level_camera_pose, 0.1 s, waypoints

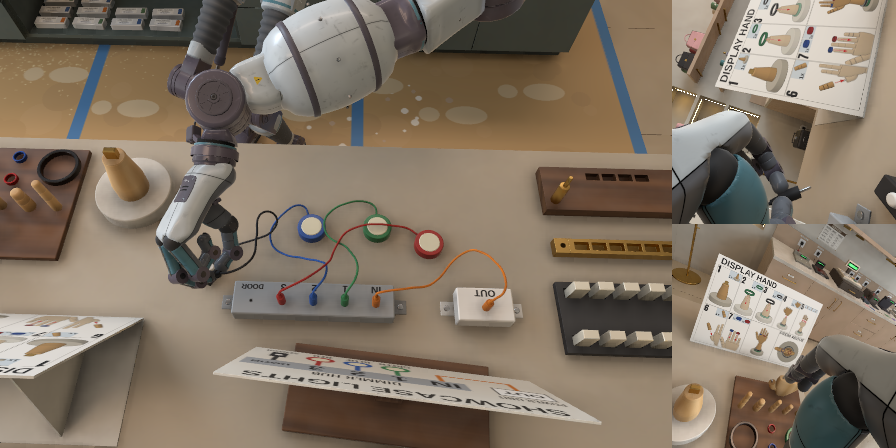R -458 498 627, 0 100 0, -42 0 -91, 119, tips 21 -14 152, 30 130 154, 6 130 155. L -173 713 297, 33 77 -54, 60 27 75, 0, tips 25 -42 133, 28 -67 136, 9 -56 78. Camera 820, 0 88 48, 100 0 0
R385625407500600500458500409119t500500500i500500500m500500500 L457678324533577446560527575000t500500500i500500500m500500500

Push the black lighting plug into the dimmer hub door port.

R386625407 L463679322547554430578513562000t503488494i502512493m500502501
